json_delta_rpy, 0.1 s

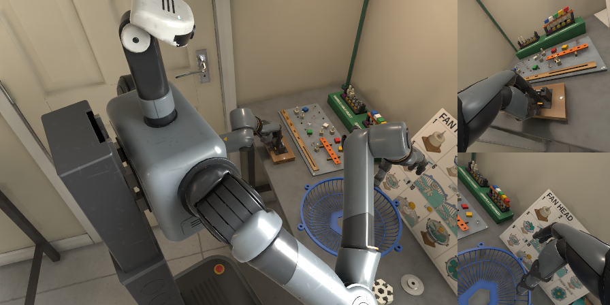R 560 -233 193, 0 0 -100, 100 0 0, 96, tips 17 -13 122, 29 106 123, 6 107 125, -18 107 121. L 459 159 31, 12 -7 -99, -96 -25 -10, 0, tips 16 -36 124, 24 -57 125, 6 -44 68, -13 -41 61. Base. Camera -68 -530 897, 31 62 -72, 86 -51 -7

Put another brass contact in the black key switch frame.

{"left": {"position": {"x": 0.8, "y": 0.6, "z": 11.0}}}
